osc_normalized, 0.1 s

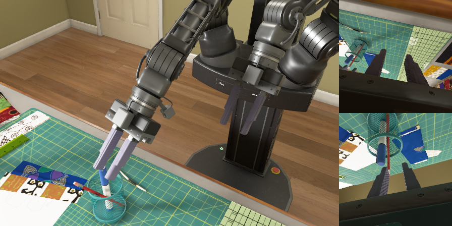R 800 -83 162, 68 -15 -71, 21 98 -2, 30. L 566 112 207, 53 -10 -84, 8 99 -6, 42. Camera 1122 276 683, -67 -41 -62, -53 85 0

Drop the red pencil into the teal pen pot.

[-0.070, -0.015, 0.076, 0.094, 0.010, -0.053, 0.45, 0.000, 0.000, 0.000, 0.000, 0.000, 0.000, 0.24]
